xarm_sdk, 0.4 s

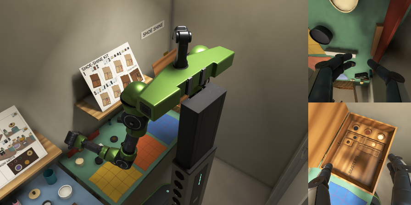R 341 -557 1063, 29 -41 -87, -82 -58 0, 126, tips 0 -75 146, 12 74 147, -12 74 147. L 547 285 933, 0 -50 -86, 100 1 -1, 35, tips 0 27 146, 12 -26 146, -12 -26 146. Base. Camera -532 749 2240, 52 -54 -66, -72 -70 0
right.set_servo_cartesian([340.9, -557.3, 1063.1, -179.9, -30.0, -54.9])
right.set_gripper_position(850)
right.move_thumb(0.0, -74.9, 145.6)
right.move_index(11.5, 73.7, 146.7)
right.move_middle(-11.5, 73.7, 146.7)
left.set_servo_cartesian([547.0, 284.8, 933.1, -179.6, 30.3, 90.9])
left.set_gripper_position(237)
left.move_thumb(0.0, 26.7, 145.6)
left.move_index(11.5, -25.6, 146.3)
left.move_middle(-11.5, -25.6, 146.3)
base.move(0.0, 0.0, 0.0)

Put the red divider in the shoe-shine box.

right.set_servo_cartesian([341.2, -557.4, 1063.0, -179.8, -30.0, -54.9])
right.move_thumb(0.0, -74.8, 145.6)
right.move_index(11.5, 73.6, 146.8)
right.move_middle(-11.5, 73.6, 146.8)
left.set_servo_cartesian([584.8, 281.6, 923.4, -185.0, 29.9, 92.2])
left.set_gripper_position(140)
left.move_thumb(0.0, 19.5, 144.6)
left.move_index(11.5, -19.4, 145.8)
left.move_middle(-11.5, -19.4, 145.8)
